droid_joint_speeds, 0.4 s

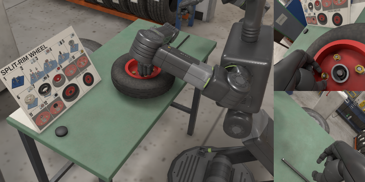R joints 143 101 -114 126 -99 80 -153, 370 -418 168, 0 1 -100, 100 0 0, 10, tips 15 29 124, 15 64 125, 7 43 74, -10 41 66, -21 39 60. L joints 115 6 -108 106 87 -102 149, 420 28 93, 0 0 -100, -58 -81 0, 11, tips 15 -28 125, 15 -65 125, 6 -43 74, -10 -40 66, -21 -39 60. Torso joints 243. Base. Camera 42 1039 940, 29 -69 -66, -92 -39 0

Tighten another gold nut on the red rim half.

[0.00, 0.00, 0.00, 0.00, 0.00, 0.00, 0.00, 0.89, 0.000, 0.000, 0.000, 0.000, 0.000, 0.000, 0.000, 0.000, 0.000, 0.000, 0.000, 0.000, 0.000, 0.000, 0.000, -0.06, -0.02, -0.04, -0.02, -0.04, 0.02, 0.04, 0.89, 0.000, 0.000, 0.000, 0.000, 0.000, 0.000, 0.000, 0.000, 0.000, 0.000, 0.000, 0.000, 0.000, 0.000, 0.000, 0.000, 0.000, 0.000, 0.000]
